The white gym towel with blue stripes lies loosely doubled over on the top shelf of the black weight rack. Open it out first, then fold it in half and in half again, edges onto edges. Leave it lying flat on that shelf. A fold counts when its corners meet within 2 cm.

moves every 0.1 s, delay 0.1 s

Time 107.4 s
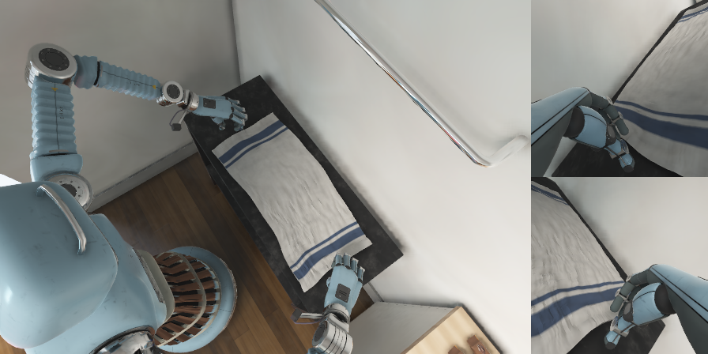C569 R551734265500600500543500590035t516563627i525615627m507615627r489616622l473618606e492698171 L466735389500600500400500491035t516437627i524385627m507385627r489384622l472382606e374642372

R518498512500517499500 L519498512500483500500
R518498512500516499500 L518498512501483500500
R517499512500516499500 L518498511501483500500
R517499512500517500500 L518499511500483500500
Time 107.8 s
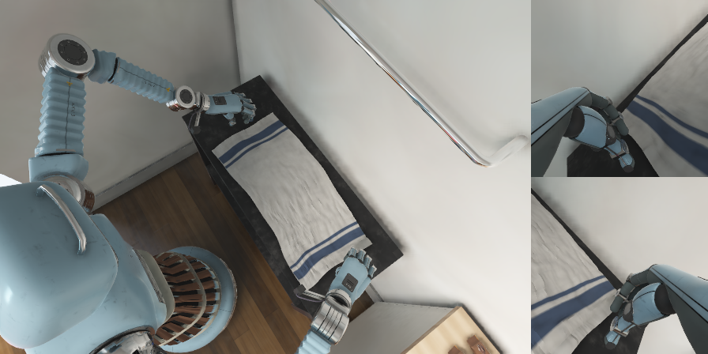C569 R559734270499600500565500576035t516563627i525615627m507615627r489616622l473618606e494703180 L475734395500600499406500466035t516437627i524385627m507385627r489384622l472382606e386636373

R517498511500517500500 L519499511500484500500
R517498511500517499500 L519499511501484500500e527498499
R517499512499517499500 L518499511501483501500e526503499
R518498512499516500500 L519498511500483501500e525504499
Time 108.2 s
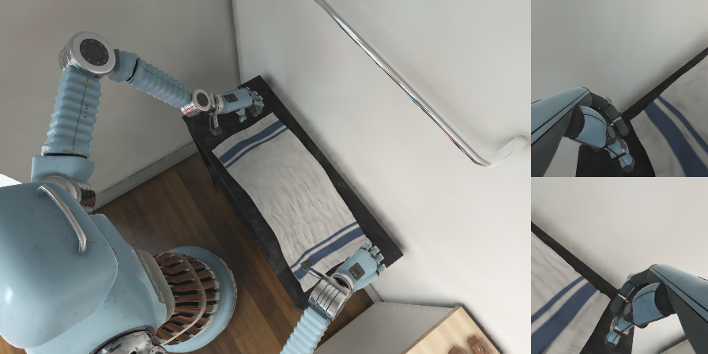C569 R567733276500600500584500554035t516563627i525615627m507615627r489616622l473618606e496708192 L484733401500600500420500441035t516437627i524385627m507385627r489384622l472382606e399634373

R518498512500516500500e506501518 L519498511500484500500e524506498
R517499512500517499500e507501532 L519498511501484500500
R517498511499517499500e505502537 L518499511501484500500
R516499512499515500500 L518499510500484500500
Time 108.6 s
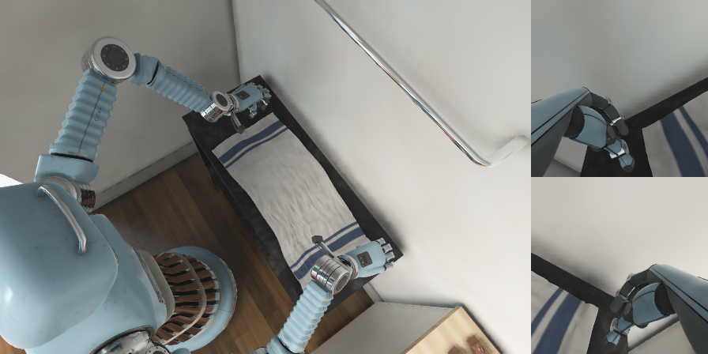C569 R575732281500600500595500531035t516563627i525615627m507615627r489616622l473618606e499709206 L492732406500600500437500422035t516437627i524385627m507385627r489384622l472382606e410636372

R514499510500513500500 L515499508500486500500
R510499507500511500500 L512498506501490500500
R506499504500507499500 L508499505501493500500
R504499503500504499500 L504499503500496500500
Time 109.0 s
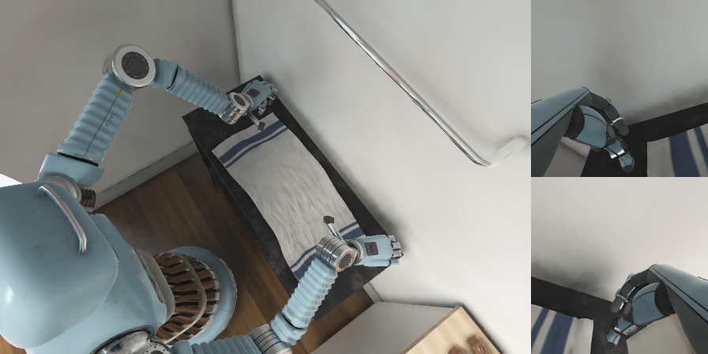C569 R581732285500600500599500513035t516563627i525615627m507615627r489616622l473618606e501708219 L498732410500600500453500412035t516437627i524385627m507385627r489384622l472382606e421638370

L501499501500498500500
hold
hold
R500502501 L501502499
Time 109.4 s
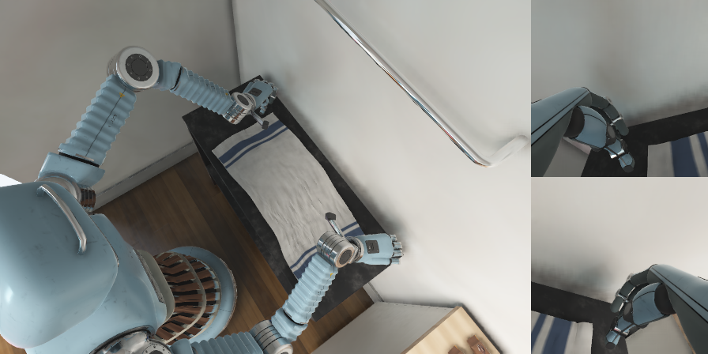C569 R581732286500600500599500511035t516563627i525615627m507615627r489616622l473618606e502707221 L499732410500600500456500410035t516437627i524385627m507385627r489384622l472382606e423638369

R500505503 L503505499
R501509505 L506509498
R502513506 L508512498
R501515506 L509514498
